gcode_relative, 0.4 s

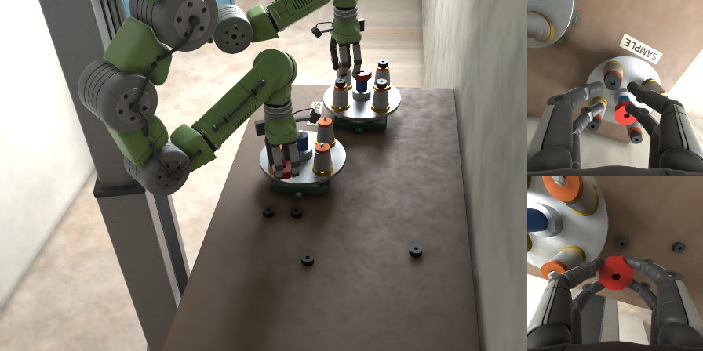R 245 -82 135, 0 -1 -100, 15 -99 1, 30, tips 19 -22 146, 18 24 146, -18 25 146, -18 -22 146. L 450 261 179, 0 1 -100, -14 99 1, 33, tips 19 24 146, 18 -25 146, -18 -25 147, -18 24 146. Base. Camera 200 -1133 960, 0 78 -63, 99 -7 -8

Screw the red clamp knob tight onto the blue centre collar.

T1 G91 G1 X37.3 Y84.9 Z36.7 A0.0 B-0.4 C29.0 S15.5
T2 G91 G1 X0.6 Y0.6 Z-0.4 A0.0 B0.0 C0.0 S32.6
